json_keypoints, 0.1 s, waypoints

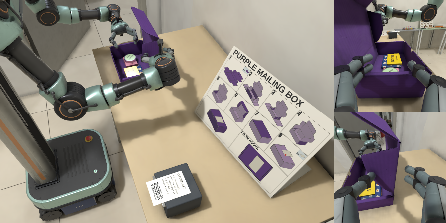R 541 -115 960, 13 92 -38, 99 -14 0, 60, tips 0 -40 146, 12 38 147, -12 38 147. L 463 105 889, 0 -99 -10, -99 1 -11, 72, tips 0 45 145, 12 -44 147, -12 -44 146. Base. Camera 284 -950 1623, 22 61 -76, 94 -35 -1
{"right": {"points": [525.5, -225.5, 1005.5, 501.1, -109.9, 960.2, 580.8, -121.0, 960.5], "thumb": [0.0, -39.8, 145.7], "index": [11.5, 37.7, 146.7], "middle": [-11.5, 37.7, 146.6]}, "left": {"points": [462.2, 224.5, 901.0, 416.9, 105.5, 883.6, 508.4, 104.9, 893.4], "thumb": [0.0, 45.1, 145.3], "index": [11.5, -43.7, 146.5], "middle": [-11.5, -44.4, 146.4]}, "base": [0.0, 0.0, 0.000]}

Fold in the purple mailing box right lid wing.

{"right": {"points": [530.6, -216.0, 1004.6, 513.2, -101.3, 959.7, 578.2, -110.2, 959.7], "thumb": [0.0, -30.4, 145.7], "index": [11.5, 28.0, 146.7], "middle": [-11.5, 28.1, 146.6]}, "left": {"points": [459.7, 223.7, 890.5, 416.4, 104.1, 873.1, 507.1, 104.6, 882.8], "thumb": [0.0, 45.8, 146.3], "index": [11.5, -44.0, 146.5], "middle": [-11.5, -43.2, 147.2]}, "base": [-0.6, 0.2, 0.000]}
